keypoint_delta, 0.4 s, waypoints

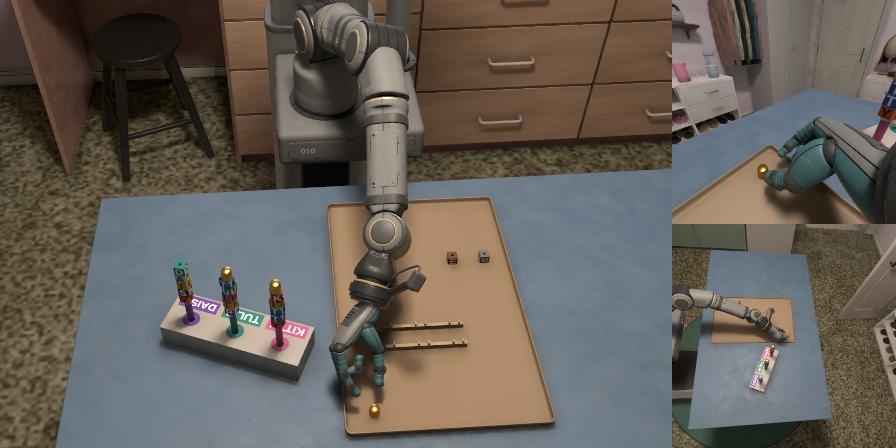R 46 968 629, 31 71 -63, -89 -1 -45, 13, tips 13 21 105, 12 58 106, 6 37 63. Base. Camera 1852, 0 71 70, 100 0 0

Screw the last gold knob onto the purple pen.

R510528479497500498505501502t500500500i500500500m500500500
